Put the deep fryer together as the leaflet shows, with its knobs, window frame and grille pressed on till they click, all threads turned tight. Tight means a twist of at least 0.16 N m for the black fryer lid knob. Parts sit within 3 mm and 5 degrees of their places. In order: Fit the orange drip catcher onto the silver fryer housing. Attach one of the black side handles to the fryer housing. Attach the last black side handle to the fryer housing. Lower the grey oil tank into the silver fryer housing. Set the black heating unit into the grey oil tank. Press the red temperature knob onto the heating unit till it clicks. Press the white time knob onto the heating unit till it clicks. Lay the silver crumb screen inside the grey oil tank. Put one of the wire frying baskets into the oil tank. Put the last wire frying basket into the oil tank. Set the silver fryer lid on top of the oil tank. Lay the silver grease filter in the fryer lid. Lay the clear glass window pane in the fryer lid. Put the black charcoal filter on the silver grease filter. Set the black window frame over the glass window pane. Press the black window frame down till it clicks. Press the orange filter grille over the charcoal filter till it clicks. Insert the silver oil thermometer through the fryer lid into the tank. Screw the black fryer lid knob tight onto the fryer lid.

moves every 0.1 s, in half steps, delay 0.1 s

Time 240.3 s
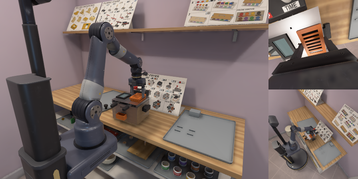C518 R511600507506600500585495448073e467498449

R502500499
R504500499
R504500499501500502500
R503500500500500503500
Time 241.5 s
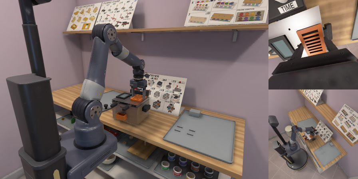C518 R512603507500600500585500448073e469499451

R500510497
R500514497
R500518497498500501500
R500522497
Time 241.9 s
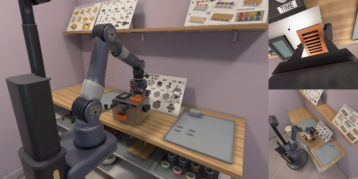C518 R512603507500600500585500448073e470499451

R500524497
hold
hold
R499512498
R500502497
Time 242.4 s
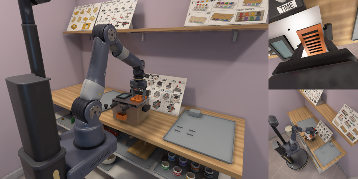C518 R512603507500600500585500448073e470499451

R500500497
hold
hold
R499500498500500500510
R499500498500500500507
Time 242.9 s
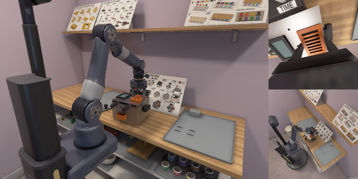C518 R512603507500600500585500448073e469499451

hold
hold
hold
hold
R502472499
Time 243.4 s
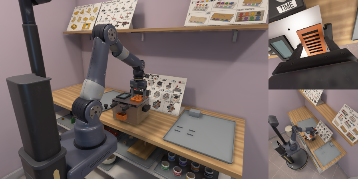C518 R512603507500600500585500448080e470499451

R497446502
R474436511500502500500
R446442524500506500500
R424472534500508500500
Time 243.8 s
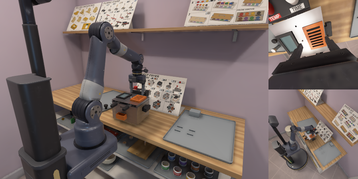C518 R506591510500600500584500446080e464497447

R411502540500508500500
R405516545500508500500
R405516545501508502500
R405516545501508502500
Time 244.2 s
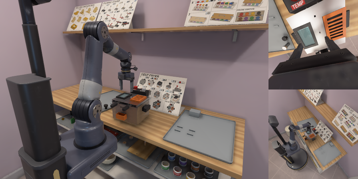C518 R485592520500600500581500441080e459497450

R406516544500508500500
R406516544500508500500
R405516542501508502500
R405516542501506502500
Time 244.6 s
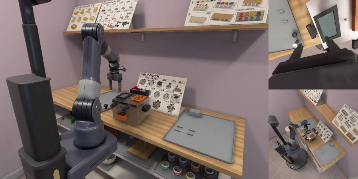C518 R464596530501600499577499436080e453499457

R405516545501508502500
R406516544501508502500
R409518542501508502500
R430534532
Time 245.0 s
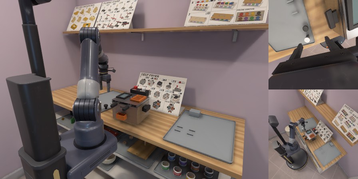C518 R443600540500600499573499432080e447503466

R453550521501504502500
R477552509
R496546501
R500528497
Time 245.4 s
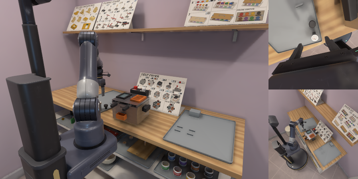C518 R437611543500600499572500430080e444507473

hold
hold
hold
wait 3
R500520490500498500464
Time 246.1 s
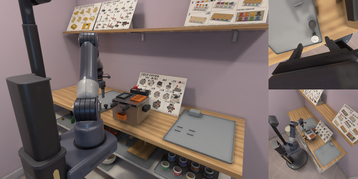C518 R437612543500600500572500430080e444508473

R499540484
R499550488
R501548494
R502538496
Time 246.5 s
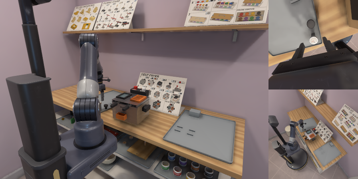C518 R436621541500600500572500431057e443510477

R500526497
R500512497
hold
R502498499
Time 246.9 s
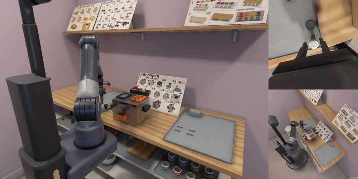C518 R436626541500600499572500431044e443512479

hold
R502498499500500500460
R500498497500500500460
R500498497500500500460
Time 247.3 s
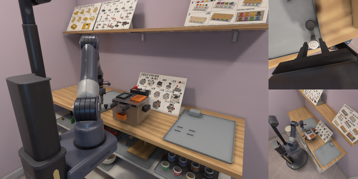C518 R437626541500600499572500431032e443512479

hold
hold
hold
R500472500
R500442500
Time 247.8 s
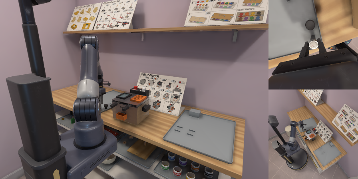C518 R436624541500600499572500431030e443511478

R502418499
R502402499
R502394499
R505396497
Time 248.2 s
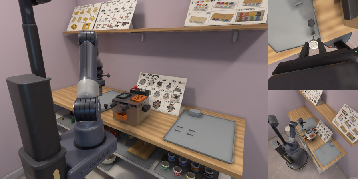C518 R437603541500600500572500431030e444504468

R519400496500498500500
R540410494500496500500
R568434489500494500500
R591458483500492500500
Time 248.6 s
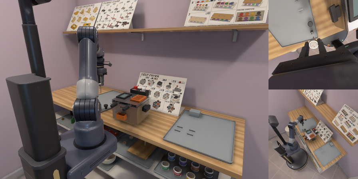C518 R445584540500600500574500433030e448500460

R601478480500492500500
R602488482499492498500
R605492482499492498500
R604492481500492500500
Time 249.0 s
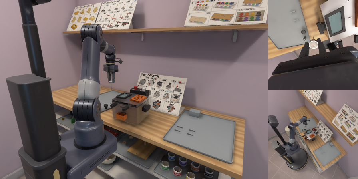C518 R467581536499600500578500438030e454499457

R604492481500490500500
R604492481502490499500
R604492481500492497500
R602492482499492498500
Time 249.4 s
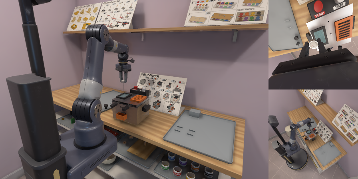C518 R490579532499600500583501444030e462500456

R595502482500492500500
R583512483500492500500
R549526490
R517536496
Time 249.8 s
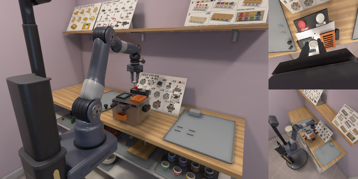C518 R507582529499600500585501448030e468502459

R500526497
hold
hold
hold
hold
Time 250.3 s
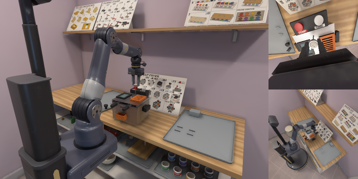C518 R507585529499600500585500448030e469502460

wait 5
R502500499
R500504497
R500506497
R498504497
R498506497499500498500
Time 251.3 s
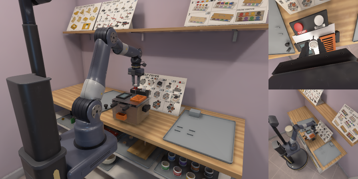C518 R508587529499600500585500448030e469503460

R499508498
R500510497
R500508497
R500508497
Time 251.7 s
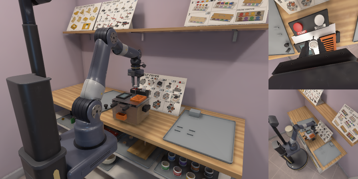C518 R507589529500600499585499448030e469503460

R500510497
R500508497
hold
hold
